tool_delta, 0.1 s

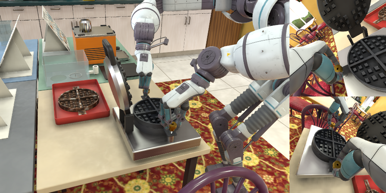R 24 513 949, 1 100 1, -9 1 -100, 12, tips 22 35 153, 23 79 154, 9 55 79. L 117 510 701, 0 100 0, 90 0 43, 12, tips 22 -35 153, 23 -79 154, 9 -55 79. Camera 640, 2 50 87, 100 -4 0

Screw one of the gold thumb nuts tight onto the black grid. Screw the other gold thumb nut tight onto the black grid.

R500500506500500500488t501513496i502486496m500500500 L500500506500500500488t501487497i502512496m500500500
